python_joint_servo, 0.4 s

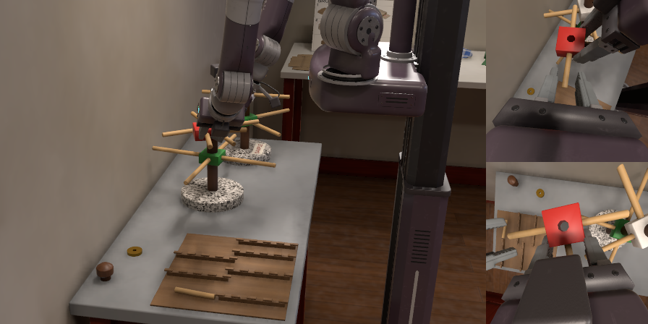R joints -56 14 64 76 -84 18 117, 363 134 257, 47 14 -87, 32 -95 2, 57. L joints 40 19 51 102 71 49 -2, 355 228 286, 34 -64 -69, -93 -32 -16, 34. Torso joints 872. Base. Camera 70 1538 763, 15 -91 -38, -99 -17 1
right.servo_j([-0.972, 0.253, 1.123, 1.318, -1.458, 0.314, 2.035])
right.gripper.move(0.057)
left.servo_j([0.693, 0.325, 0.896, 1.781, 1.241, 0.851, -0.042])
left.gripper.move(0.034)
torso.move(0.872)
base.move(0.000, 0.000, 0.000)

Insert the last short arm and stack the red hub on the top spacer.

right.servo_j([-0.966, 0.270, 1.043, 1.377, -1.421, 0.318, 1.948])
right.gripper.move(0.047)
left.servo_j([0.905, 0.450, 0.949, 1.679, 1.340, 0.833, -0.070])
left.gripper.move(0.024)
